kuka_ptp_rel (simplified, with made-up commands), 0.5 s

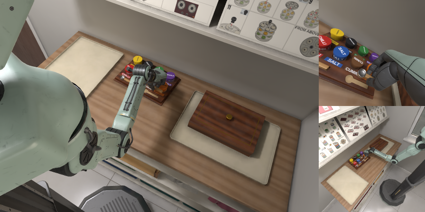R joints -42 19 82 -15 -67 25, 573 396 95, 0 0 -100, 95 31 0, 9, tips 19 40 149, 31 67 150, 8 70 150, -14 52 68. Torso joints 820. Base. Camera 124 -249 1075, 34 44 -83, 84 -54 5

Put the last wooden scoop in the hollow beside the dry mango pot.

PTP_REL {A1 -0.98, A2 -0.72, A3 -3.98, A4 2.51, A5 5.69, A6 -4.56}
GRIP(0.0)
